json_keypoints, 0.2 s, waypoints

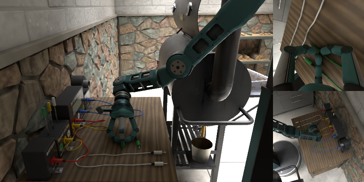R 491 -35 886, 3 53 -85, -5 -85 -53, 15, tips 0 -16 136, 14 8 136, -14 8 136. Base. Camera 493 626 1354, -8 -93 -37, -100 9 -2
{"arm": {"points": [487.5, -98.4, 987.7, 492.1, -20.4, 894.9, 490.3, -49.8, 876.6], "thumb": [0.0, -15.5, 136.4], "index": [13.5, 7.8, 136.1], "middle": [-13.7, 7.9, 136.3]}, "base": [0.0, 0.0, 0.000]}

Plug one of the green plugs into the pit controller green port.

{"arm": {"points": [487.4, -98.5, 985.7, 491.8, -23.7, 891.0, 490.3, -46.5, 876.7], "thumb": [0.0, -11.9, 136.4], "index": [10.1, 6.2, 136.1], "middle": [-10.4, 6.3, 136.3]}}
